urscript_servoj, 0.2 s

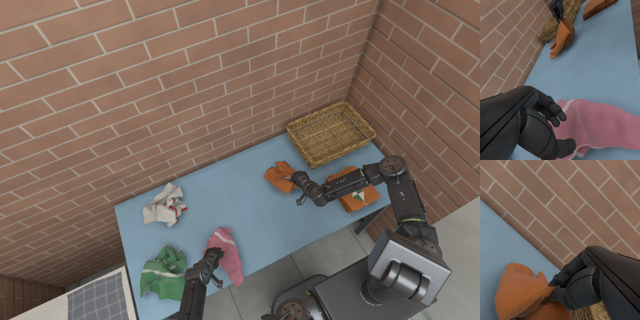R joints 85 36 -118 108 8 -67 109, 575 -112 138, 39 0 -92, 92 0 39, 0, tips 11 34 104, 19 43 106, 2 42 108, -11 38 103, -23 40 92. L joints 59 94 -84 117 102 -33 -35, 390 356 143, 0 0 -100, -70 71 0, 26, tips 13 -20 104, 18 -58 105, 3 -59 105, -11 -59 102, -24 -60 92. Torso joints 778. Base. Camera 97 298 1328, 50 -16 -85, -42 -91 -7
servoj([1.4798, 0.6200, -2.0538, 1.8900, 0.1343, -1.1663, 1.9065]) # right
rq_move(255) # right
set_thumb([0.011, 0.034, 0.104]) # right
set_index([0.019, 0.043, 0.106]) # right
set_middle([0.002, 0.042, 0.108]) # right
set_ring([-0.011, 0.038, 0.103]) # right
set_little([-0.023, 0.040, 0.092]) # right
servoj([1.0318, 1.6492, -1.4743, 2.0478, 1.7756, -0.5795, -0.6135]) # left
rq_move(173) # left
set_thumb([0.013, -0.020, 0.104]) # left
set_index([0.018, -0.058, 0.105]) # left
set_middle([0.003, -0.059, 0.105]) # left
set_ring([-0.011, -0.059, 0.102]) # left
set_little([-0.024, -0.060, 0.092]) # left
set_torso([0.778])
set_base([0.000, 0.000, 0.0000])

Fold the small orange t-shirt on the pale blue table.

servoj([1.3967, 0.6260, -2.1000, 1.9559, -0.0292, -1.2708, 2.0046]) # right
set_thumb([0.019, 0.072, 0.079]) # right
set_index([0.015, 0.018, 0.092]) # right
set_middle([0.005, 0.026, 0.098]) # right
set_ring([-0.010, 0.038, 0.102]) # right
servoj([1.0296, 1.6470, -1.4767, 2.0457, 1.7739, -0.5757, -0.6144]) # left
rq_move(172) # left
set_torso([0.779])
